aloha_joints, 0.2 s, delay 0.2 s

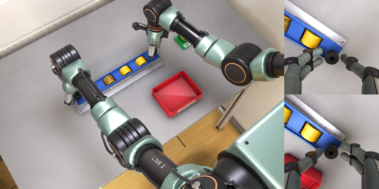R joints 38 -14 52 -11 -91 61, 602 -111 75, 0 0 -100, 60 -80 0, 36, tips 0 -27 145, 12 26 146, -12 26 146. L joints 40 -2 51 -2 -90 -61, 621 217 74, 1 0 -100, -46 89 0, 36, tips 0 27 145, 12 -26 147, -12 -26 146. Torso joints 861. Base. Camera 111 375 1127, 32 -29 -90, -62 -78 3
[0.702, -0.039, 0.886, -0.030, -1.579, -1.068, 0.29, 0.000, 0.027, 0.145, 0.012, -0.026, 0.147, -0.012, -0.026, 0.146, 0.666, -0.239, 0.910, -0.190, -1.587, 1.073, 0.28, 0.000, -0.027, 0.145, 0.012, 0.026, 0.146, -0.012, 0.026, 0.146, 0.861, 0.000, 0.000, 0.000]

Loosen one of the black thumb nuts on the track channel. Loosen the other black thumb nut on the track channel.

[0.704, -0.036, 0.882, -0.023, -1.583, -1.897, 0.29, 0.000, 0.027, 0.145, 0.012, -0.026, 0.146, -0.012, -0.026, 0.146, 0.668, -0.239, 0.906, -0.190, -1.588, 1.898, 0.29, 0.000, -0.028, 0.145, 0.012, 0.026, 0.146, -0.012, 0.026, 0.146, 0.861, 0.000, 0.000, 0.000]
